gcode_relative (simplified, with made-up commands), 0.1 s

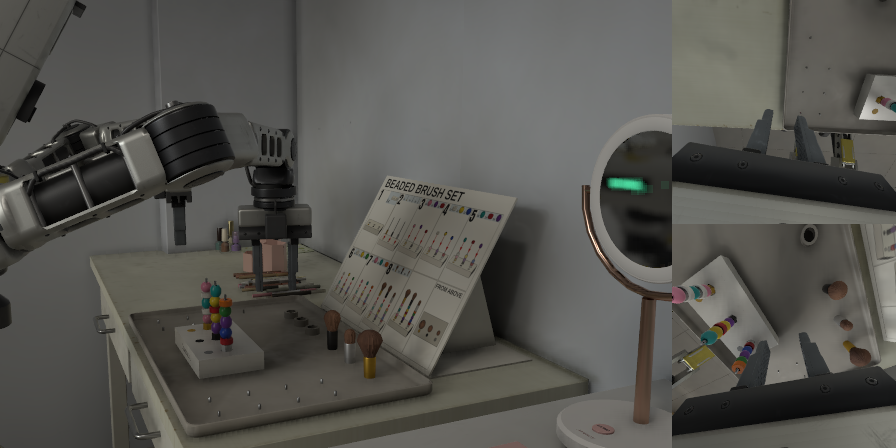R 469 -46 881, 0 0 -100, 99 -17 0, 40. L 353 266 907, 0 0 -100, -7 -100 0, 30. Base. Camera 227 -1116 1147, 30 94 -16, 95 -30 0

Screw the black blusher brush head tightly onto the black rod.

T1 G91 G1 X12.3 Y2.2 Z-3.2 A0.0 B0.1 C10.7 S39.9
